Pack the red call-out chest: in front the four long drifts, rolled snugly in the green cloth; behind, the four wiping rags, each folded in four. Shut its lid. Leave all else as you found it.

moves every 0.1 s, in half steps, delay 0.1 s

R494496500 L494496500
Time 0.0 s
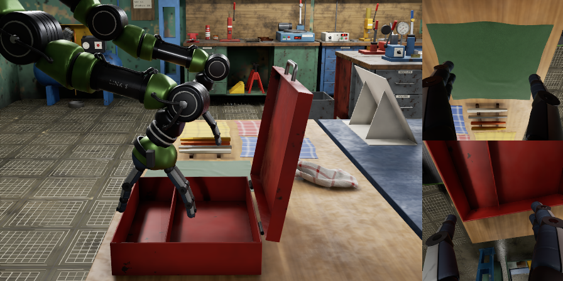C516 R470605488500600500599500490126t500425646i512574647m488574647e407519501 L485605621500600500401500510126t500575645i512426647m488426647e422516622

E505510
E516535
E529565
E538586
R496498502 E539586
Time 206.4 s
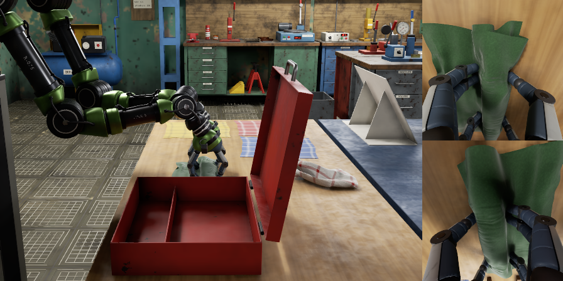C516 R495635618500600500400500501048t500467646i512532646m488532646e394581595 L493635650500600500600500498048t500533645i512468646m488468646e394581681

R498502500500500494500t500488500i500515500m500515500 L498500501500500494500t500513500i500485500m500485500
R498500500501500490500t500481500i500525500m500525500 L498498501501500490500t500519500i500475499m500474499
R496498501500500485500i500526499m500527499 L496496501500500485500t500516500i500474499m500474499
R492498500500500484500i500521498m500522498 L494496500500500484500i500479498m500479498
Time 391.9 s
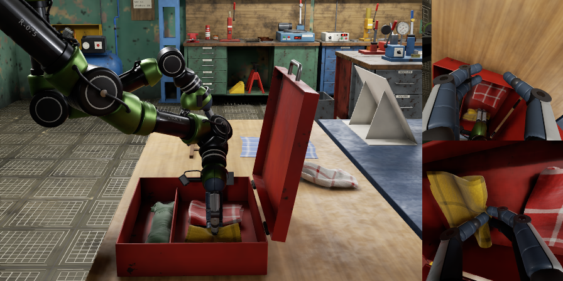C516 R500631520501597474498526597000t500485643i512498644m488498645e436546505 L487597596500600500596500528037t500528646i512473647m488474647e389570579

hold
Rt500509497i500495498m500493497
R498500499t500504499i500505500m500504499
Rt500497501i500517502m500517501
Rt500495502i500520502m500520501
Rt500493503i500517502m500519502
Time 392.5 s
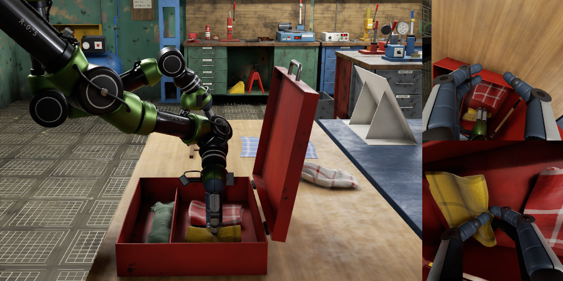C516 R500632520500597474498526597004t500485643i512507645m488506645e436545506 L487597596500600500596500528037t500528646i512473647m488474647e389570579

Rt500496502i500509501m500510501
R498498499m500503501
R497496503
R497496512502500501500
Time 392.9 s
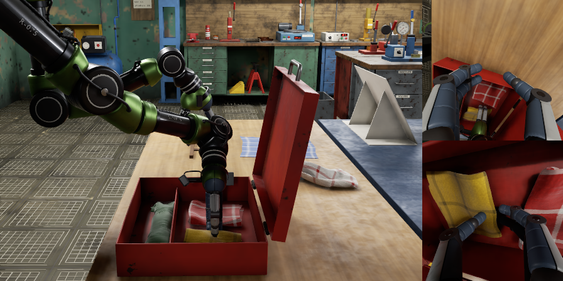C516 R500632520500597474498526597022t500480646i512519647m488519647e436545506 L487597596500600500596500528037t500528646i512473647m488474647e389570579

R497494518504500499500
R498492524508500500500
R498492524510500501500
R497492518508500500500
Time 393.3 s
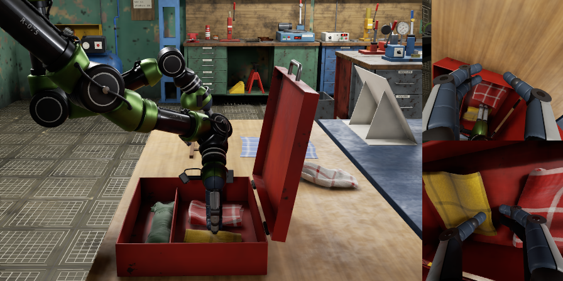C516 R500631524500597477498523597022t500480646i512519647m488519647e436544507 L487597596500600500596500528037t500528646i512473647m488474647e389570579

hold
hold
hold
hold
R495494496502500501500
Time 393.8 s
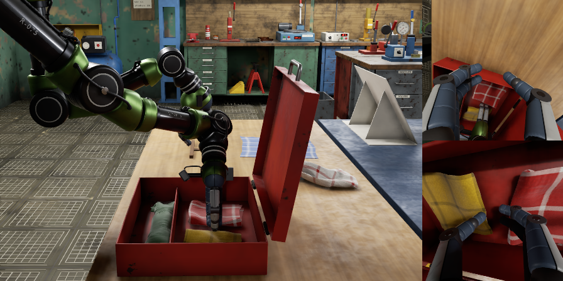C516 R500631526500598479498521598022t500480646i512519647m488519647e436545507 L487597596500600500596500528037t500528646i512473647m488474647e389570579

R493486494504500499500
R490478491508500500500
R485472486513500499500
R481472485515500500500
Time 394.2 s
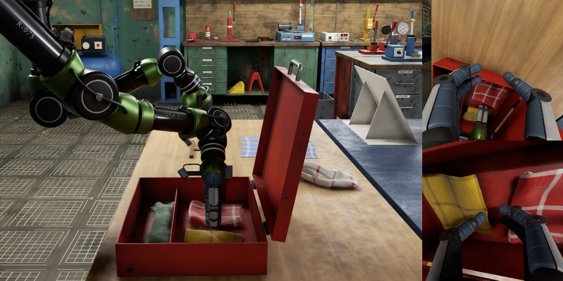C516 R499628525500598482498518598022t500480646i512519647m488519647e433548505 L487597596500600500596500528037t500528646i512473647m488474647e389570579

R478478482515500500500
R477486479515500500500
R473492476516500500500
R470496473518500501500
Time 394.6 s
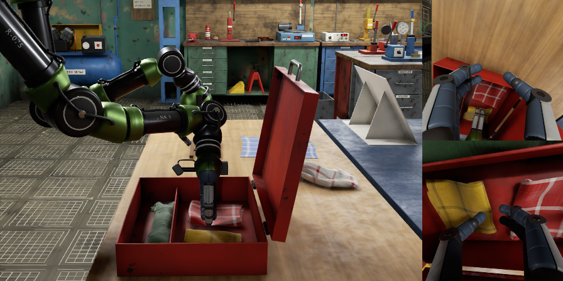C516 R496625523501600490498510599022t500480646i512519647m488519647e427555498 L487597596500600500596500528037t500528646i512473647m488474647e389570579

R468498473518500501500
R471500476516500500500
R476502481516500500500
R485508488515500500500
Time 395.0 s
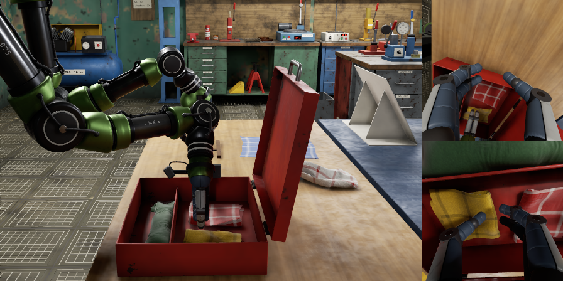C516 R492625519500600500498500600022t500480646i512519647m488519647e419560491 L487597596500600500596500528037t500528646i512473647m488474647e390570579

R489516493512500501500
R494526498510500501500
R496532499508500500500
R498532499508500500500
